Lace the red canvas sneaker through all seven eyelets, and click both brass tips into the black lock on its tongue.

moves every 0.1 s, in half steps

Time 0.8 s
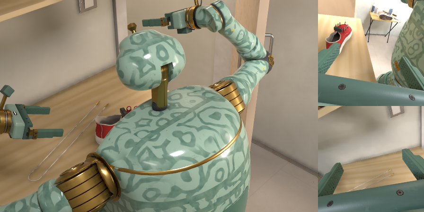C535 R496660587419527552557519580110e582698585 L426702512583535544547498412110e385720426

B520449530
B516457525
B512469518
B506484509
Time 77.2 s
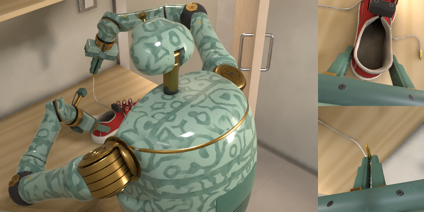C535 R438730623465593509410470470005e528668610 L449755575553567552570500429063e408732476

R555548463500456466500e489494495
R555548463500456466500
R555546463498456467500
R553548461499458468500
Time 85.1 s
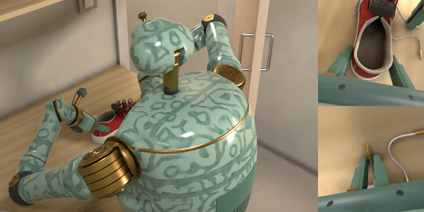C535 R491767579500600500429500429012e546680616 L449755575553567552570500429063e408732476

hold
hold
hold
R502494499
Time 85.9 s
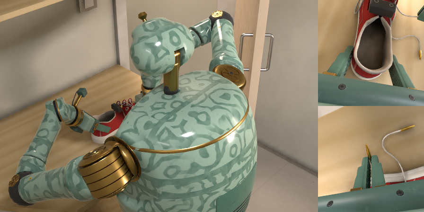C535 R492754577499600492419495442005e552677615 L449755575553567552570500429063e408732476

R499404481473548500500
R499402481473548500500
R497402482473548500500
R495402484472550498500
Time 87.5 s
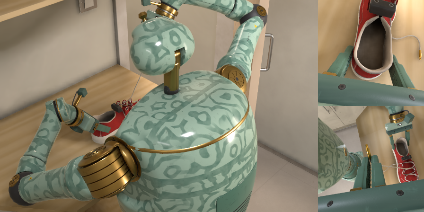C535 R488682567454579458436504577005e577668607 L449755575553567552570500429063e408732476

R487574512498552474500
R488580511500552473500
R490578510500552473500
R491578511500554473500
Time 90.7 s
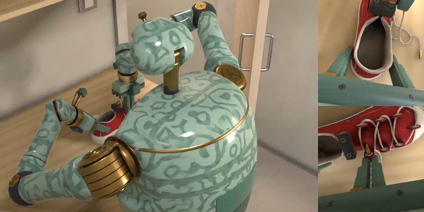C535 R472746585499600500571501570005e536667612 L449755575553567552570500429063e408732476

hold
hold
R502500499500500500510
R502500499500500500508
hold
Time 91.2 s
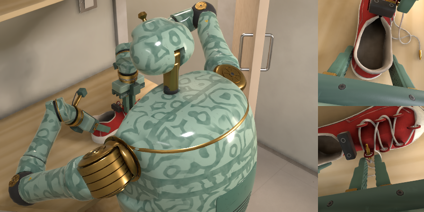C535 R472746585499600500571501570012e536668612 L449755575553567552570500429063e408732476

hold
R500492500
R502480499
R498476501
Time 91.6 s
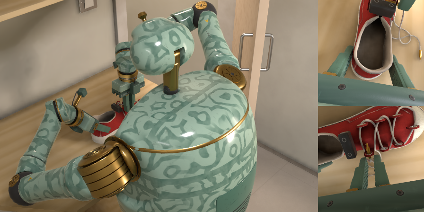C535 R472744585499600500571501570013e537667612 L449755575553567552570500429063e408732476

R492478506
R482486516
R476494525
R479504522
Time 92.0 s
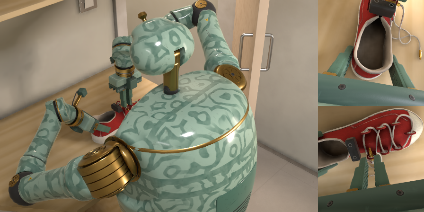C535 R469741588499600500571501570013e535666611 L449755575553567552570500429063e408732476

R486514515
R495520506
R502522499
R504516495
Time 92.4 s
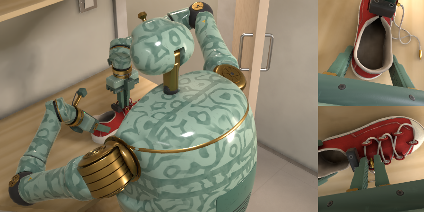C535 R467745590500600499571501570013e533668612 L449755575553567552570500429063e408732476

hold
hold
hold
R502500499500500500487
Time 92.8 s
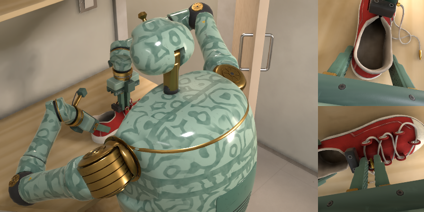C535 R467746589499600500571501570013e533668612 L449755575553567552570500429063e408732476

hold
hold
hold
R496498505
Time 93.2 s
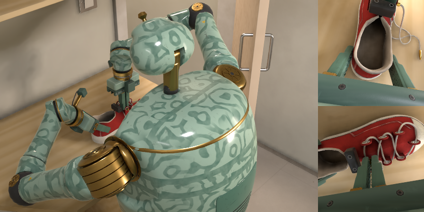C535 R467746589499600499571501570005e534668612 L449755575553567552570500429063e408732476

R486498515
R481488518
R483470515
R484456512507488500500
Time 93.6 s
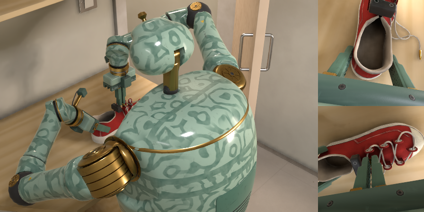C535 R464742593499600500571501571005e532667611 L449755575553567552570500429063e408732476

R478450514519468499500
R472450516527454500500
R469448515530450500500e474450472
R469448515531450502500e478450469
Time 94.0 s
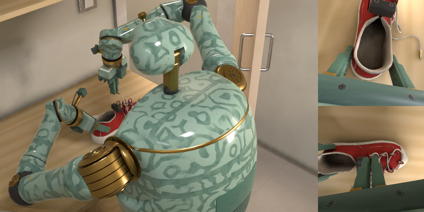C535 R458732596497598518544485588005e527659607 L449755575553567552570500429063e408732476

R466446515533450501500
R466448515532450499500
R466448515530450500500
R466448515530450500500
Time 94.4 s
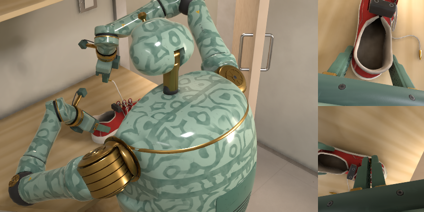C535 R451721599487592536510465593005e524650601 L449755575553567552570500429063e408732476

R465446513530450500500
R465446513531450502500
R464446511531448502500
R465446510530448500500
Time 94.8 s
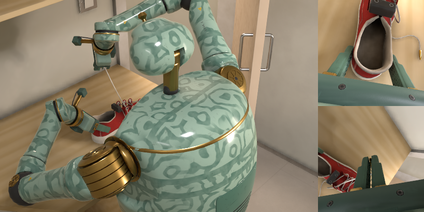C535 R444711602473584547481447583005e525644597 L449755575553567552570500429063e408732476

R465446510530450500500
R465446510530450500500
R464446509531450502500
R470480507518460497500
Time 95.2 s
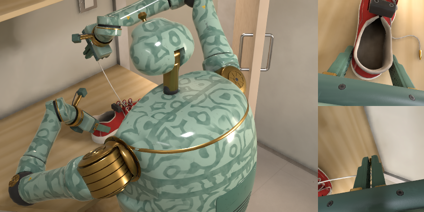C535 R435699604453572551452431554005e529641596 L449755575553567552570500429063e408732476

R485540503495480486500
R494588502478494476500
R494604499473500473500
R496604498471500474500e455546513
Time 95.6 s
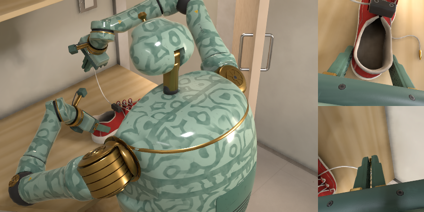C535 R434717604464586537439449561005e523648599 L449755575553567552570500429063e408732476

R500602497472500476500e457548512
R500600497474500474500e457556512
R499600498473500473500
R499600498473500473500
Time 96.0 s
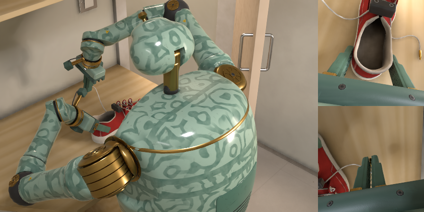C535 R433738604482597518432474569005e513660602 L449755575553567552570500429063e408732476

R499598498474500474500
R500594497476500478500
R500588497479500481500
R500580497485500486500
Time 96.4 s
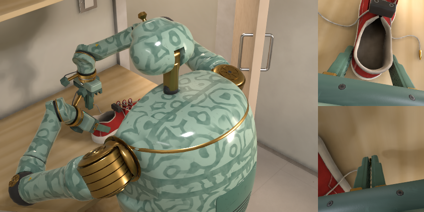C535 R433758604498600501429498571005e503675601 L449755575553567552570500429063e408732476

R502568499493500493500
R500546500
R500520500
R502504499501500502510
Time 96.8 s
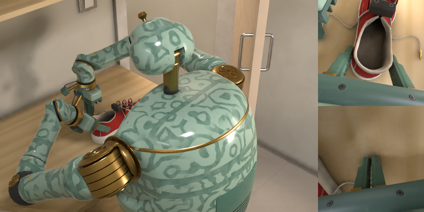C535 R433766604500600499429500571005e500683600 L449755575553567552570500429063e408732476

R503498500500500500508
hold
R500498500
R502498499493500507500
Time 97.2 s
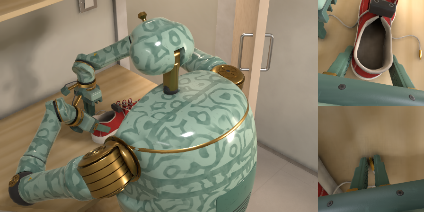C535 R433766604500600499429501571013e500683600 L449755575553567552570500429063e408732476

R503498500481500521500
R505496504469500532500
R506496505464500536503
R505496506465500537500
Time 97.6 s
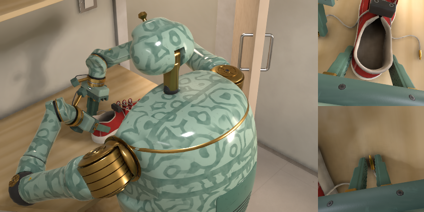C535 R434766604479595478429501571016e512688608 L449755575553567552570500429063e408732476

R505494504465502537500
R506492505464502536500
R507492507464500536500
R507492507465500537500
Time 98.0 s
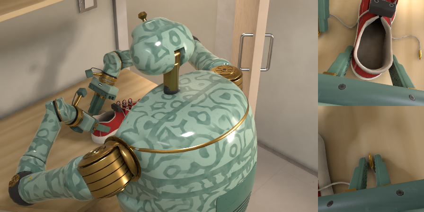C535 R434764605456578456429500571016e525698612 L449755575553567552570500429063e408732476

R506492505465500537500
R506494505472500530500
R504502502485500516500
R502508499
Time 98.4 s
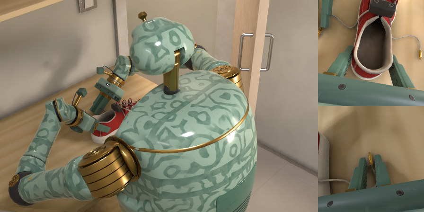C535 R435764606444562444429500571016e531708612 L449755575553567552570500429063e408732476

R500510497
R500508497
hold
hold
R498502494
